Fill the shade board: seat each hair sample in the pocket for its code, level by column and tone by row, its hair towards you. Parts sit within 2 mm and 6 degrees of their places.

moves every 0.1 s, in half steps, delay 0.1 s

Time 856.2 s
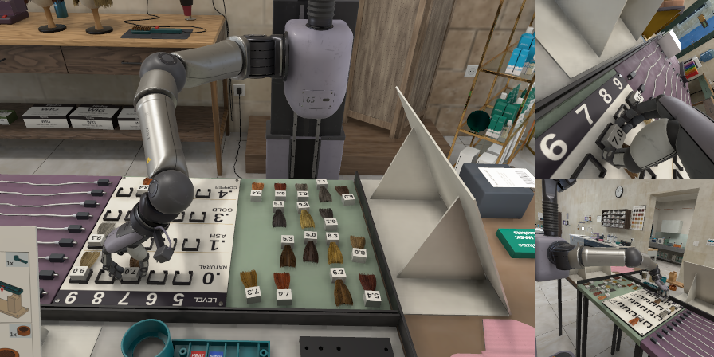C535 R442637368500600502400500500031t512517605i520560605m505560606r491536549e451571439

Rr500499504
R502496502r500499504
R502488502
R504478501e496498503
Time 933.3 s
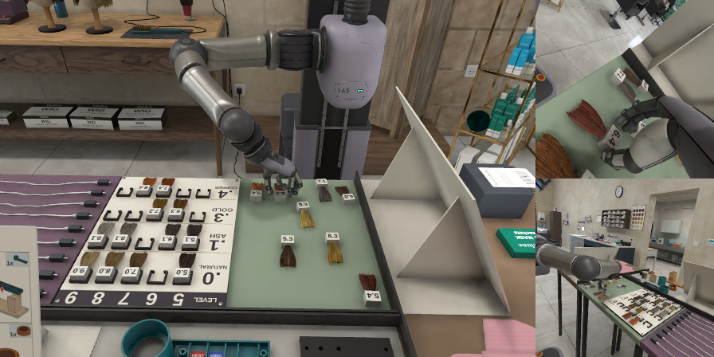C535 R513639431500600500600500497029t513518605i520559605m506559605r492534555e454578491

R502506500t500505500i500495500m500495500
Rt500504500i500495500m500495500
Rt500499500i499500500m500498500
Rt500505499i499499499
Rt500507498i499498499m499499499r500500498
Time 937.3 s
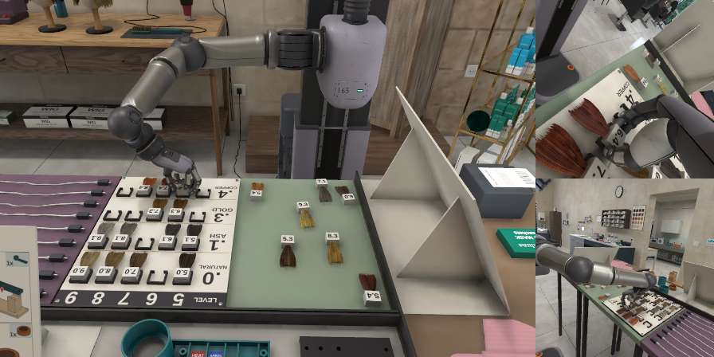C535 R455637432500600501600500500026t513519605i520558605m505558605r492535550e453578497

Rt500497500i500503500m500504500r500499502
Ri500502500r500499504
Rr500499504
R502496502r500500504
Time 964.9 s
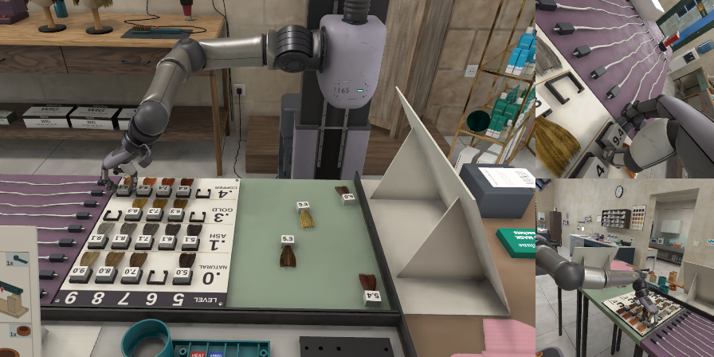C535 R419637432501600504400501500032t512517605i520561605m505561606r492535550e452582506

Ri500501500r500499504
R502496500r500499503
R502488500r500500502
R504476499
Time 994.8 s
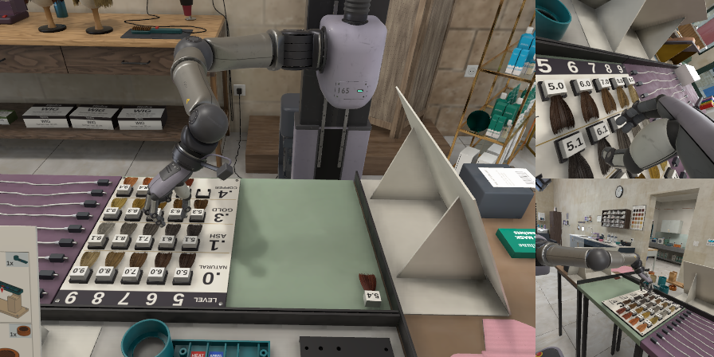C535 R465625390503600502413503451031t513517604i520561605m505561605r492534556e463573472

R682498430502440498500e560494423
R682498432502440498500e568496422
R682498432502440498500e576496423
R683498434504440497500e585498426
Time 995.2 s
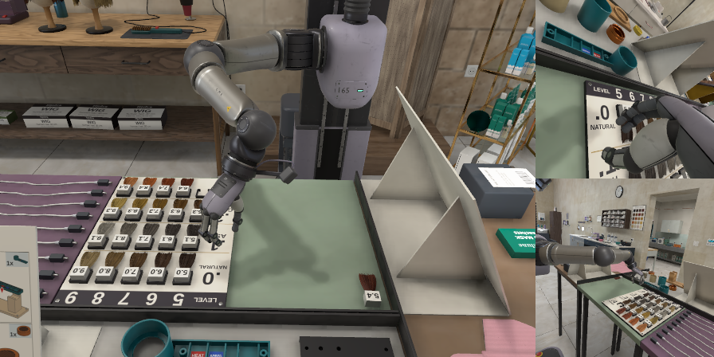C535 R492625379503600504433505426031t513517604i520561605m505561605r492534556e473572460

R683498438504440497500e593502426
R685500440504440497500e603504429
R686504442502440498500e612512432
R682510444502442498500e619520439
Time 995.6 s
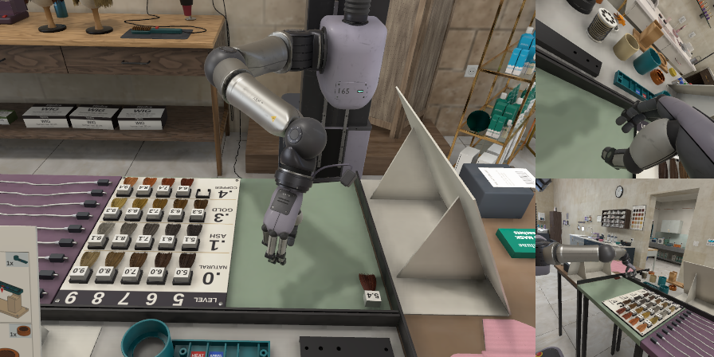C535 R519625369503600507459508409031t513517604i520561605m505561605r492534556e488572449

R667526450502448498500
R644538460502454498500
R609542471500466500500
R576536481500476500500
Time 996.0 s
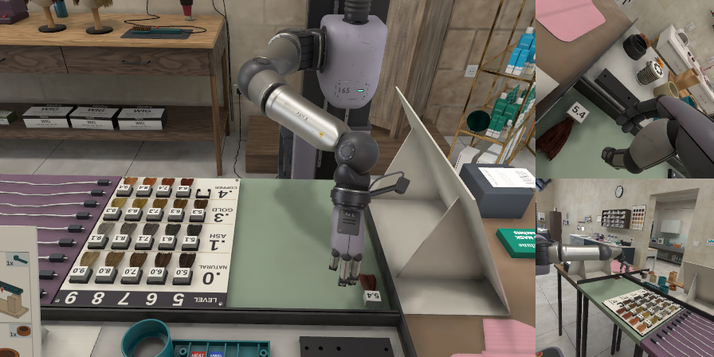C535 R544629361501600510485510402031t513517604i520561605m505561605r492534556e505576442

R545524490
hold
hold
hold
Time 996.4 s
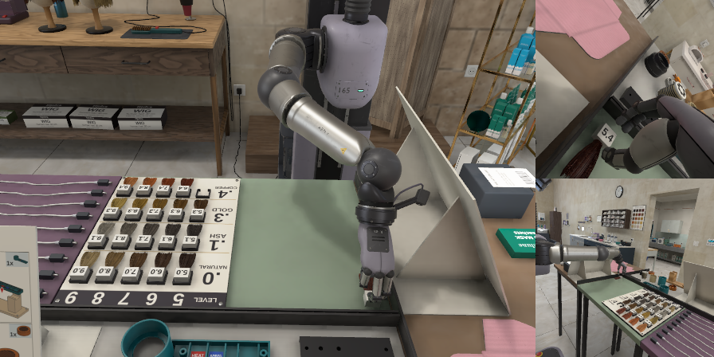C535 R551633359500600510493510401031t513517604i520561605m505561605r492534556e511578441

hold
hold
R500508502
R500516502
R500520502
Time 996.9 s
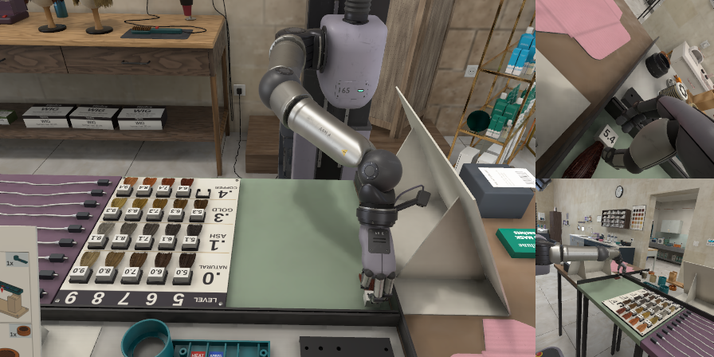C535 R551634359500600510493510401031t513517604i520561605m505561605r492534556e511579441

R503518504
R501516510
R502516516t500503500i500497500m500496500
R502516516t500504500i500496500m500495500
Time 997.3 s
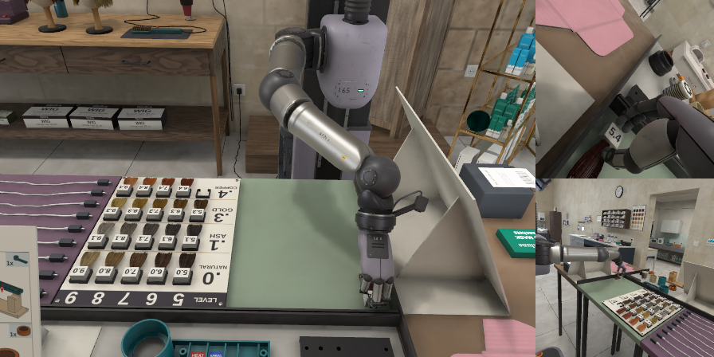C535 R551637360500600510493510401030t513518604i520561605m505560605r492534556e510580441

R502514512t500504500
Rt500504500i500496500m500495500
Rt500504500m500495500
Ri500496500m500495500
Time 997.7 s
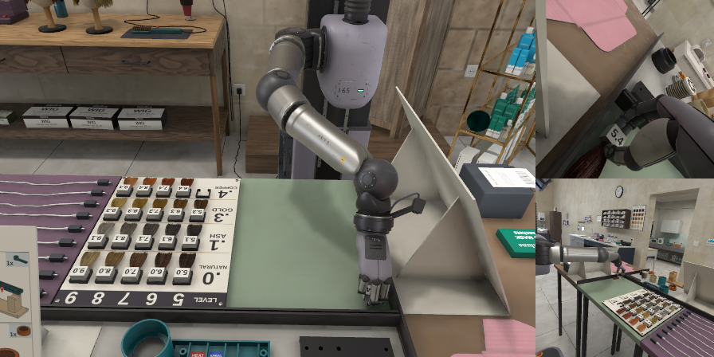C535 R551639361501600510493510401021t513522604i520556605m505554605r492534556e509580441

Rt500499500i500496500m500501500
Rt500501500i500501500m500499499
Rt500506499i500500499m500497499r500500498
R502498502t501508499m500496499
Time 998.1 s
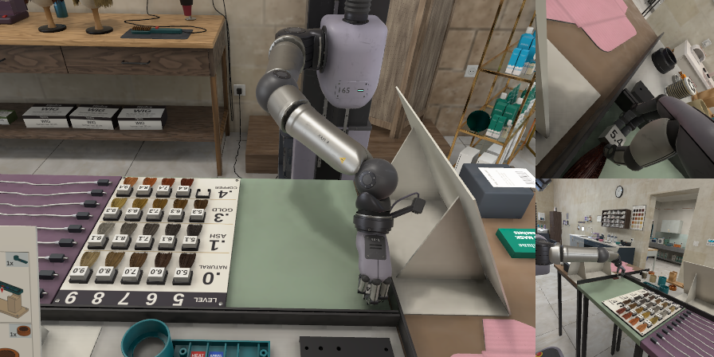C535 R551639361501600510493510401020t513521605i520555605m505553605r492534556e509580441

R502490502t500507499i500498500r500500497
R502476502
R498454502t500505499r500500498e488484502
R493436507r500500498
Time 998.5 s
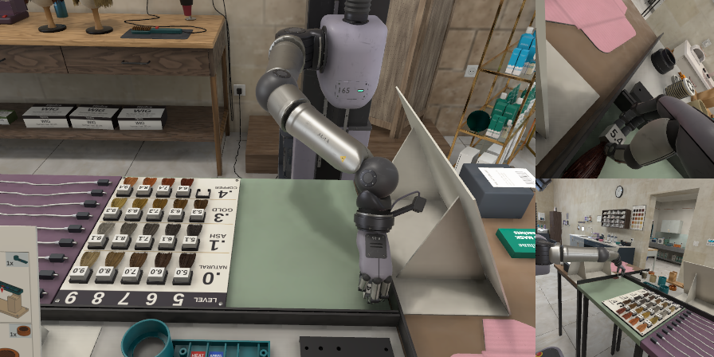C535 R551637361500600510493510401019t513523605i520555605m505553606r492534553e509579441

R479430521500498500500r500500498
R461432536
R432448560500496500500
R408466579500496500500r500501499e372480552
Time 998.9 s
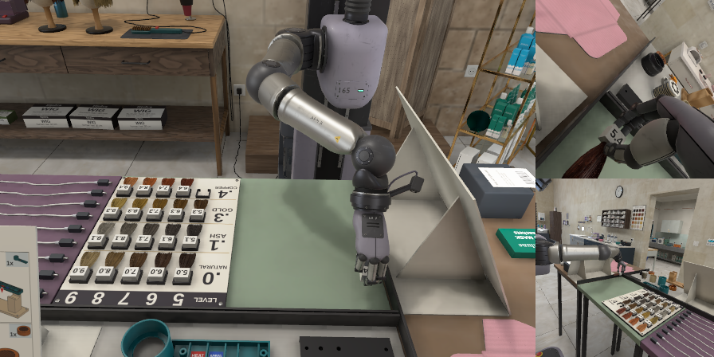C535 R546627365500600510494510401019t513523605i520555605m505553606r492534551e500574443

R386482597500494500500
R376492606502494500500
R370496611502494500500
R369498615502494500500
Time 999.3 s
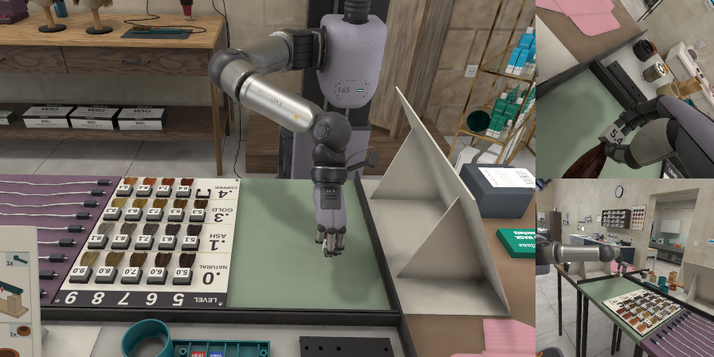C535 R528625379500600509497509400019t513523605i520555605m505553606r492535550e478572455

R367500618502494500500e379512630
R367500618502494500500
R367500616502494500500
R367500616502492500500
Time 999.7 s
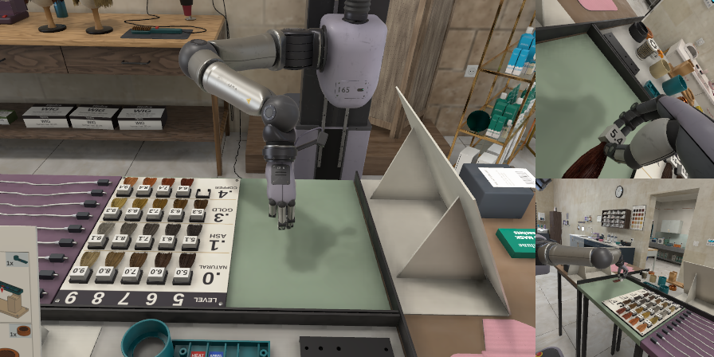C535 R508625397500600510500510400019t513523605i520555605m505553606r492535550e461574475

R367498616
R367500616500494502500
R368502613500494502500
R372510611502494502500
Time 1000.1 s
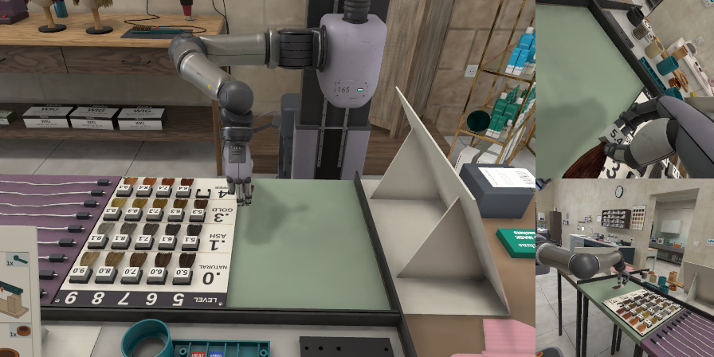C535 R487625414500600510503510401019t513523605i520555605m505553606r492535550e452577500

R383520601502494500500
R399530587502494500500
R423534567
R448530546
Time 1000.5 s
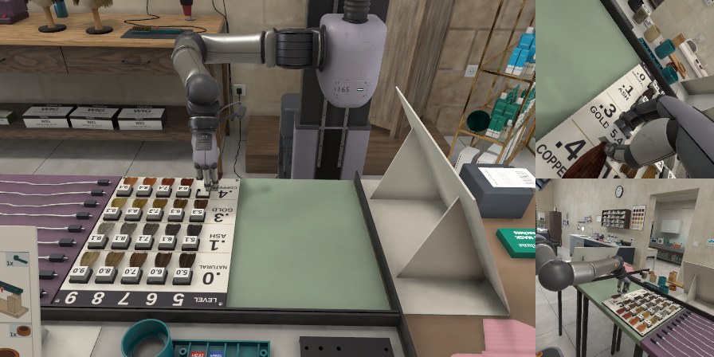C535 R471629428500599510507510401019t513523605i520555605m505553606r492535550e452581519

R469520526
hold
hold
hold
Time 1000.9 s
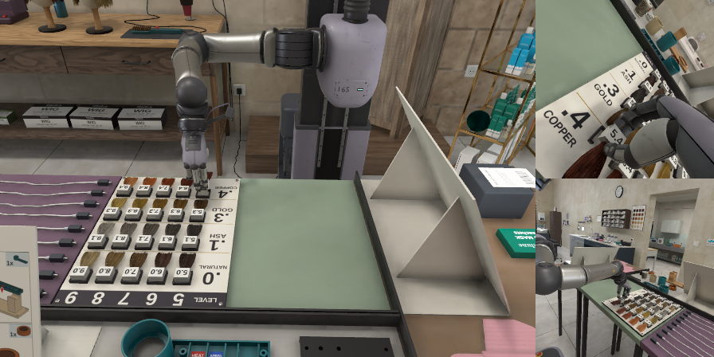C535 R466631431500599511507511401019t513523605i520555605m505553606r492535550e453582523

R502500500
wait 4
R502500498
hold
hold
hold
R502508500498498500500
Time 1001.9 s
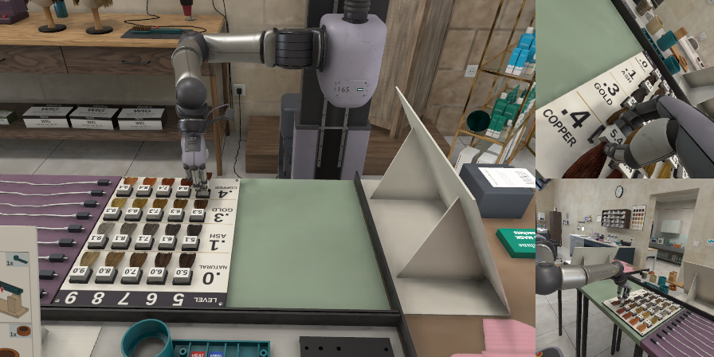C535 R466632431500599511507511401019t513523605i520555605m505553606r492535550e453582523

R502516502496498499500
R502522502
R502522502
R502518502
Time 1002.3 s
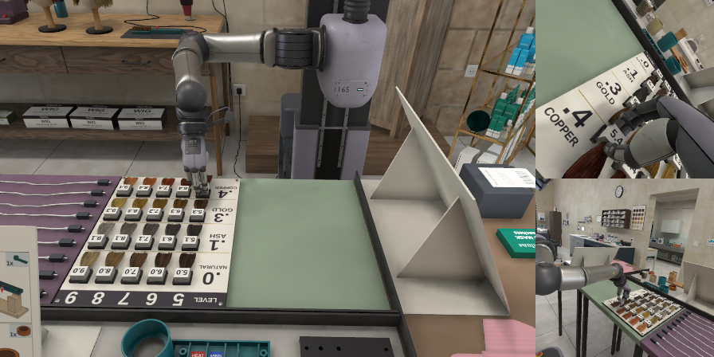C535 R467634431500600509508509401019t513523605i520555605m505553606r492535550e453582524

R502514500t500504499m500497499
R502510500t500501500i500499500m500499500
Rt500499500i500501500m500501500
Rt500498500i500503500m500502500
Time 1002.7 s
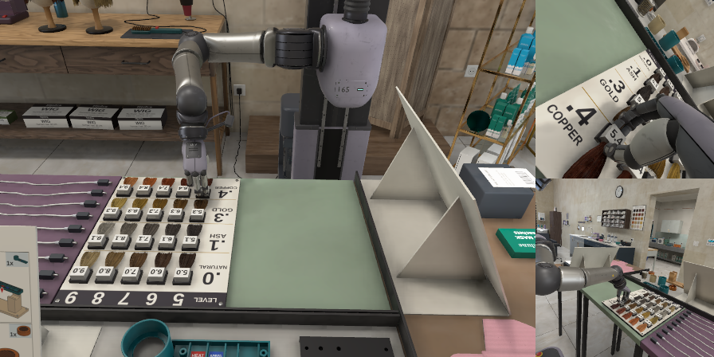C535 R467637431500600509508509401020t513522605i520555605m505554606r492535550e453582524

Rt500497500i500504500m500504500
Rt500496500i500505500m500505500
Rt500495500m500506500r500499502
Rr500499504
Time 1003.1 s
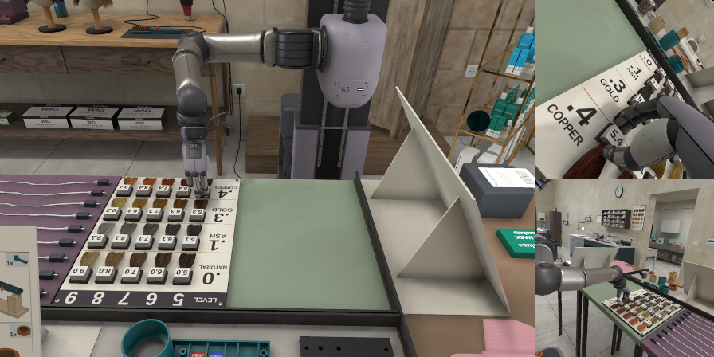C535 R467637431500600509508509401029t513518605i520560605m505559606r492535550e453582524

Rt500496500r500499504
R502498500r500500503
R502488500r500500502
R502474500t500502500
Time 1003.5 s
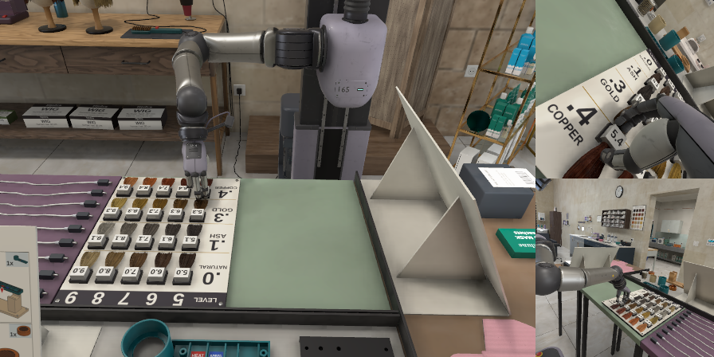C535 R467637431500600509508509401034t513515605i520561605m505562606r492534555e453582524

R501452504498500500500
R502430512t500498500i500505500m500504500
R502406530496500501500t500488500i500513500m500513500
R503386548494500501500t500484500i500516500m500516500
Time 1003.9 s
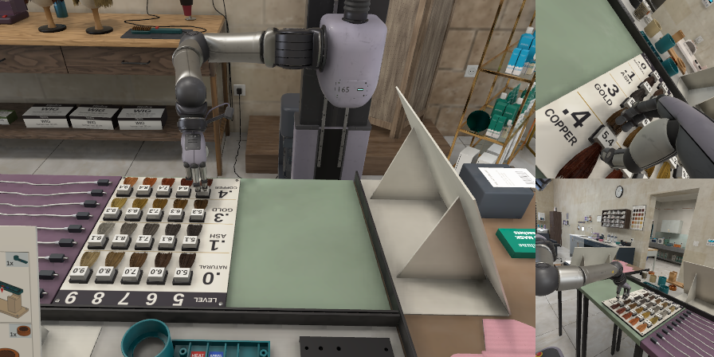C535 R466628433500600508508508401041t513513605i520566606m505566606r492534555e454583526

R504378570492500499500
R504378584492500499500
R503394591492500499500
R504414588492500501500
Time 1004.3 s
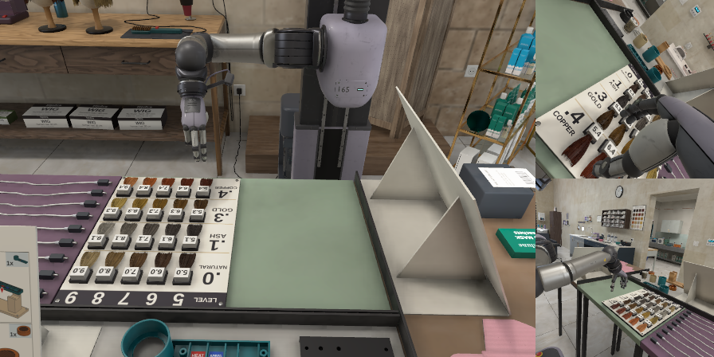C535 R467610444500600503507503400065t513500605i520578605m505578606r492534555e457586536

R504438572494498501500
R503460552
R502478530498500500500
hold
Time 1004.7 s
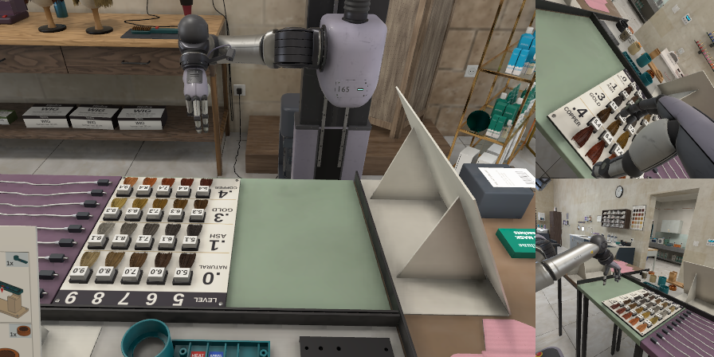C535 R467602453500600500508500400065t513500605i520578605m505578606r492534555e461589543

hold
R502498500500500500500
R502498500
hold
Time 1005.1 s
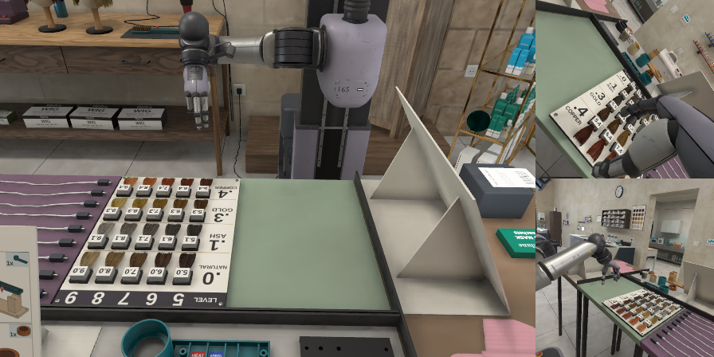C535 R467601454500600500508500400065t513500605i520578605m505578606r492534555e461590544

hold
hold
hold
hold
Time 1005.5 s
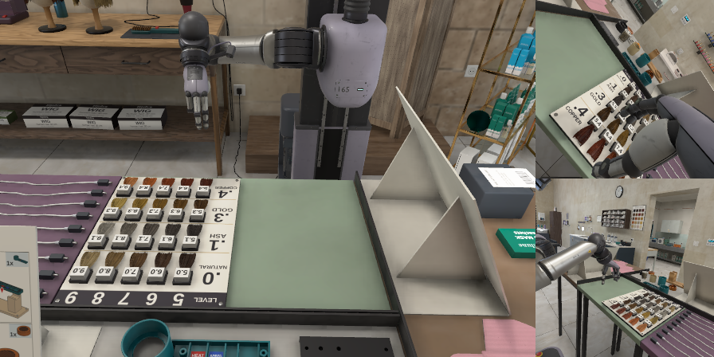C535 R467601454500600500508500400065t513500605i520578605m505578606r492534555e461590544

hold
hold
hold
hold
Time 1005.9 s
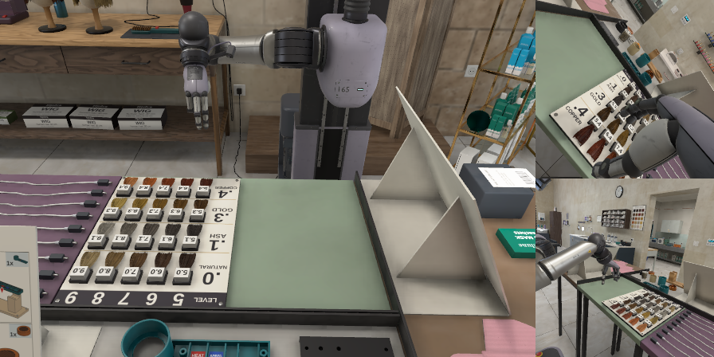C535 R467601454500600500508500400065t513500605i520578605m505578606r492534555e461590544

done
